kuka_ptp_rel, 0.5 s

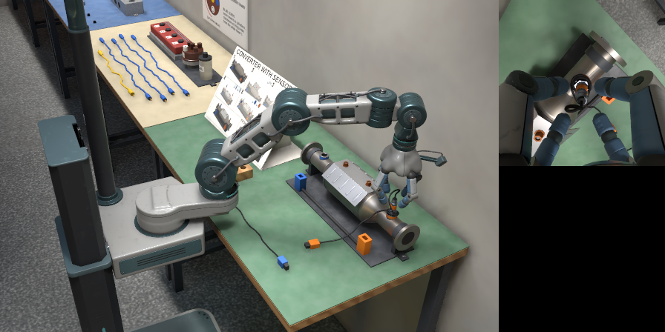R joints 12 18 39 53 -1 88 149, 636 -279 172, 0 0 -100, -100 -2 0, 50, tips 0 -35 158, 34 0 157, 0 34 158, -34 0 158. Torso joints 578. Base. Camera -210 -1246 1118, 33 75 -57, 92 -40 0

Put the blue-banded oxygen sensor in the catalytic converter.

PTP_REL {A1 -25.68, A2 31.45, A3 -8.50, A4 8.35, A5 -0.75, A6 0.04, A7 -31.31}
GRIP(49.9)
